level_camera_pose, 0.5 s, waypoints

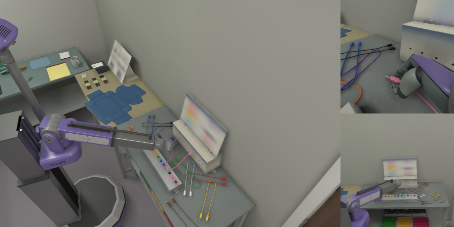R -71 1377 1099, -45 83 34, 66 5 75, 7, tips 15 29 122, 15 66 123, 6 36 86, -8 32 78, -18 32 70. Base. Camera 1392, -2 70 71, 100 3 0
R482844525455583534566505575007t500500500i500500500m500500500r500500500l500500500 B500500500

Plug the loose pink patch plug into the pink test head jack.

R482845525455583534566505575000t500506500i501496499m500500499
